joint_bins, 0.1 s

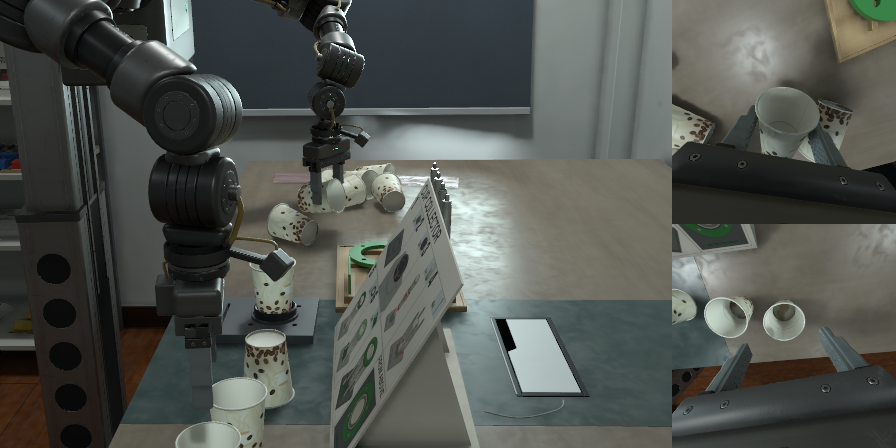R joints 74 95 -105 78 -61 7 -109, 238 -748 176, -1 0 -100, 6 -100 0, 90. L joints 74 26 -113 109 -65 -23 -49, 400 185 89, 0 0 -100, -64 -77 0, 63. Torso joints 844. Base. Camera 352 -1556 625, 4 94 -33, 100 -4 -1

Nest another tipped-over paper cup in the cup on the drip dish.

128 128 128 128 128 128 128 208 128 128 128 128 128 128 128 136 128 128 128 128
